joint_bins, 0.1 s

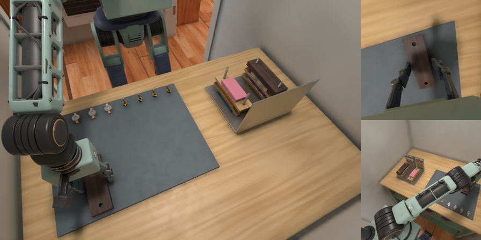R joints 33 75 19 44 -20 63 -18, 640 -300 38, 0 0 -100, -2 -100 0, 67. Torso joints 411. Base. Camera 862 -169 605, -47 26 -84, 41 91 5

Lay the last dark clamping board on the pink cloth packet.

128 128 128 129 128 128 128 124 128 128 128 128
